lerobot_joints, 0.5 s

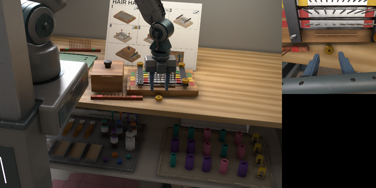R joints 23 55 -36 116 65 32 59, 328 -352 60, 0 0 -100, 25 -97 0, 44. Torso joints 585. Base. Camera -883 -466 716, 86 13 -49, 16 -99 2
{"j1.pos": 23.2, "j2.pos": 54.6, "j3.pos": -36.1, "j4.pos": 116.2, "j5.pos": 64.8, "j6.pos": 32.0, "j7.pos": 58.8, "grip.pos": 40, "t1.pos": 585.2, "forward.pos": 0.0, "left.pos": 0.0, "turn_left.pos": 0.0}

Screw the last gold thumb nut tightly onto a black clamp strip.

{"j1.pos": 25.6, "j2.pos": 57.5, "j3.pos": -33.0, "j4.pos": 114.8, "j5.pos": 67.9, "j6.pos": 29.8, "j7.pos": 56.4, "grip.pos": 40, "t1.pos": 585.2, "forward.pos": 0.0, "left.pos": 0.0, "turn_left.pos": 0.0}
